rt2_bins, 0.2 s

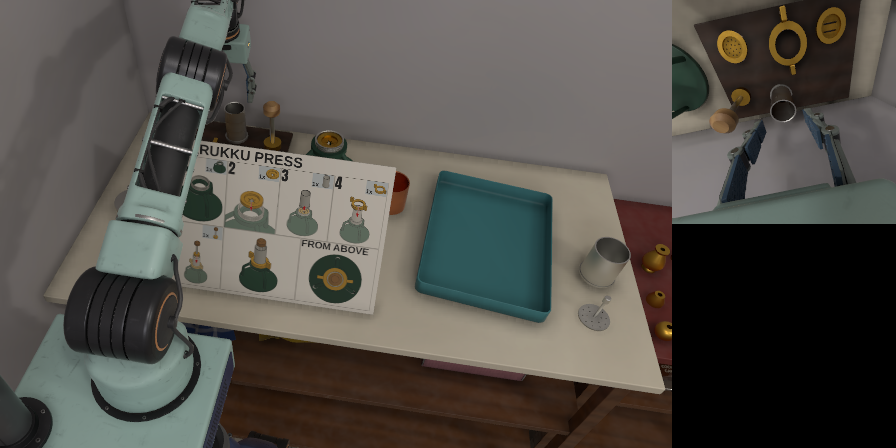R 775 70 152, 21 2 -98, -6 100 1, 68. Base. Camera -319 -268 964, 67 4 -75, 13 -99 6

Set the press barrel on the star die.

0 129 128 121 128 128 128 130 128 128 128
